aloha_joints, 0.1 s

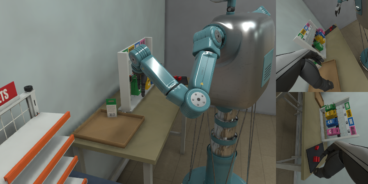R joints 40 101 -82 120 -37 -6 71, 358 -439 151, 44 -28 -85, 59 80 4, 24, tips 15 20 124, 15 74 126, 6 43 74. L joints -21 45 53 129 90 -98 -35, 273 411 273, 0 0 -100, -71 71 0, 70, tips 15 -4 125, 24 -89 126, 7 -90 126. Torso joints 376. Base. Camera -353 1186 703, 59 -70 -40, -77 -63 -4
[-0.362, 0.786, 0.928, 2.246, 1.578, -1.709, -0.611, 0.73, 0.015, -0.004, 0.125, 0.024, -0.089, 0.126, 0.007, -0.090, 0.126, 0.691, 1.755, -1.423, 2.099, -0.653, -0.109, 1.233, 0.25, 0.015, 0.020, 0.124, 0.015, 0.074, 0.126, 0.006, 0.043, 0.074, 0.376, 0.000, 0.000, 0.000]

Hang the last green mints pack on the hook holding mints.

[-0.364, 0.783, 0.931, 2.247, 1.579, -1.711, -0.612, 0.73, 0.015, -0.005, 0.125, 0.024, -0.089, 0.126, 0.007, -0.090, 0.126, 0.698, 1.758, -1.432, 2.103, -0.660, -0.112, 1.237, 0.25, 0.016, 0.019, 0.124, 0.015, 0.074, 0.126, 0.006, 0.043, 0.074, 0.376, -0.019, 0.037, 0.107]
